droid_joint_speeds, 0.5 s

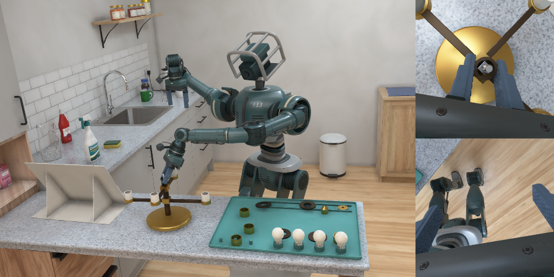R joints 154 55 -115 108 -48 107 -128, 330 -261 437, 0 0 -100, 0 -100 0, 110. L joints 91 6 -91 68 -108 66 43, 613 -61 196, 46 -21 -86, -41 -91 1, 24. Torso joints 426. Base. Camera 1594 1310 920, -64 -70 -32, -72 69 -9

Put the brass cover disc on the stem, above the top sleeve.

[0.00, 0.00, 0.00, 0.00, 0.00, 0.00, 0.00, 0.00, 0.04, 0.05, 0.02, 0.10, 0.02, 0.05, 0.03, 0.64, 0.000, 0.000, 0.000, 0.000]
